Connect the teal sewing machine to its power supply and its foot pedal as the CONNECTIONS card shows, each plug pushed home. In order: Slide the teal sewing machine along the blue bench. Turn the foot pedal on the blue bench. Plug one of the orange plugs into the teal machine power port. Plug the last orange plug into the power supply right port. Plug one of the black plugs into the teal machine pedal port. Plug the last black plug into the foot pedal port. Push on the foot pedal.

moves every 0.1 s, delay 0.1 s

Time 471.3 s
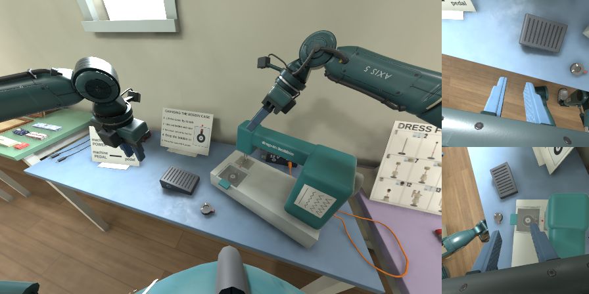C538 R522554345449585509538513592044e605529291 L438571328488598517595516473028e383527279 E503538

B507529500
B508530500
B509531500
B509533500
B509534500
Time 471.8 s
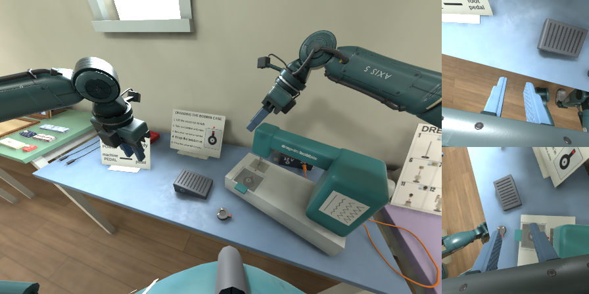C538 R522554345449585509538513592044e605529291 L438572328488598517595516473028e383527279 E503538

B509534500
B509535500
B509536500
B510537500
B510538500
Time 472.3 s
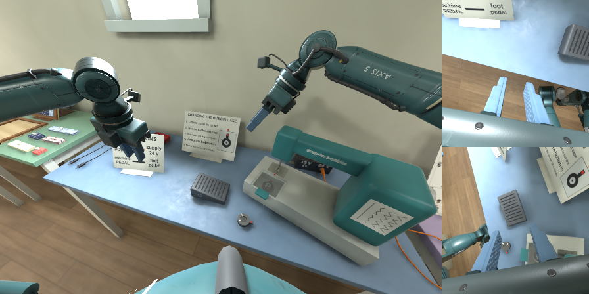C538 R522554345449585509538513592044e606529291 L438572328488598517595516473028e384527279 E503538

B510539499
B510539499
B511539500
B511540500
B511541500
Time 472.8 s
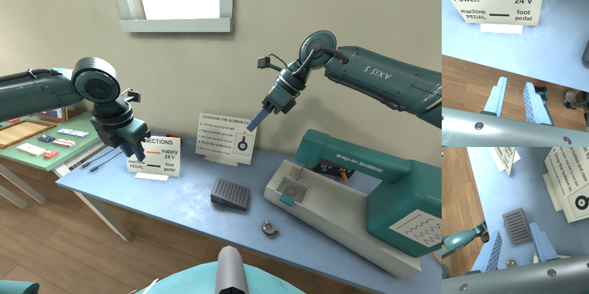C538 R522554345449585509538513592044e606529291 L438571328488598517595516473028e384527279 E503538

B511542500
B511542500
B511542500
B511542500
B511542500
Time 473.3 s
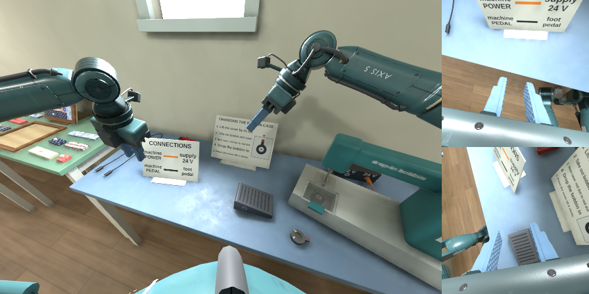C538 R522554345449585509538513592044e606529291 L438571328488598517595516473028e384527279 E503538

R500500500 B511542499
B511542499
B511542500
B511542500
B511542500
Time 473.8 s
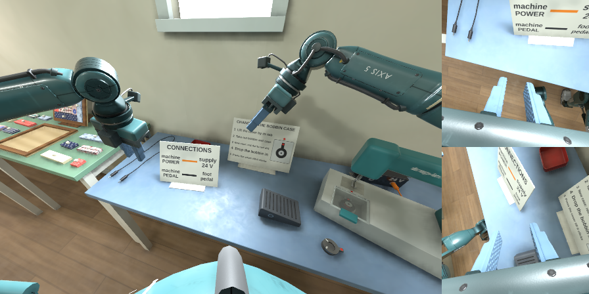C538 R522554345449585509538513592044e606529291 L438572328488598517595516473028e384527279 E503538

B511542500
B511542500
B511541500
B511541500
B511540500
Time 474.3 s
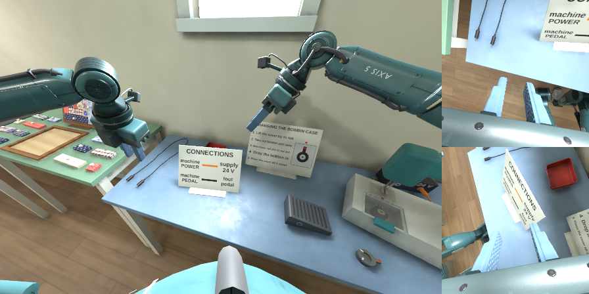C538 R522554345449585509538513592044e606529291 L438572328488598517595516473028e384527279 E503538

B511540499
B510539499
B510539500
B510538500
B510537500
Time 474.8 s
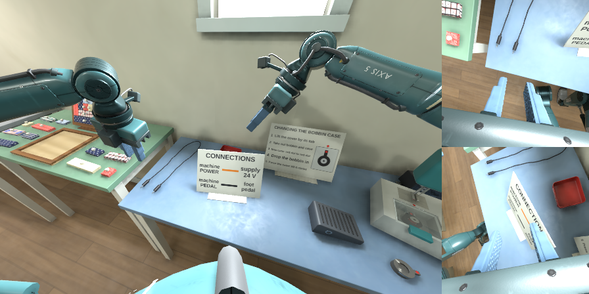C538 R522554345449585509538513592044e606529291 L438571328488598517595516473028e384527279 E503538

B509536500
B509535500
B509535500
B509534500
B509533500
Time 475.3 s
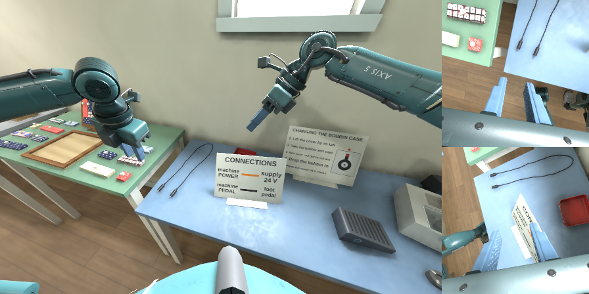C538 R522554345449585509538513592044e606529291 L438572328488598517595516473028e384527279 E503538

B508531500
B508530500
B508529499
B508528499
B507526500
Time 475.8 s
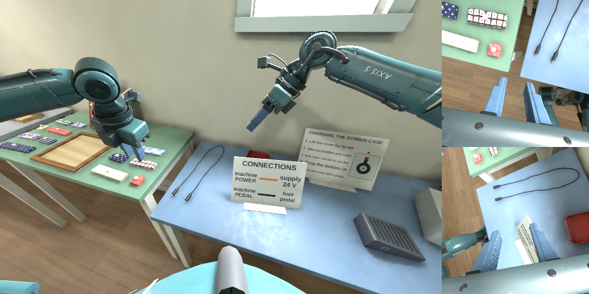C538 R522554345449585509538513592044e605529291 L438572328488598517595516473028e383527279 E503538

B506525500
B506524500
B506523500
B506521500
B505519500
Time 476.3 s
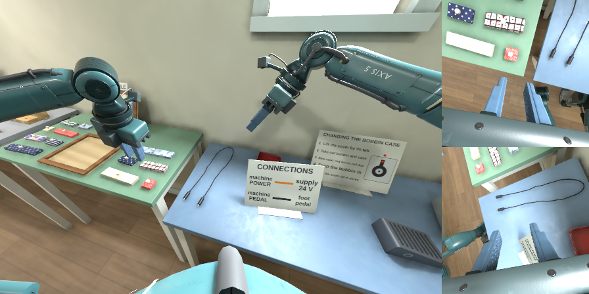C538 R522554345449585509538513592044e605529291 L438572328488598517595516473028e383527279 E503538

B505518500
B504517500
B504515500
B503513500
B503512500
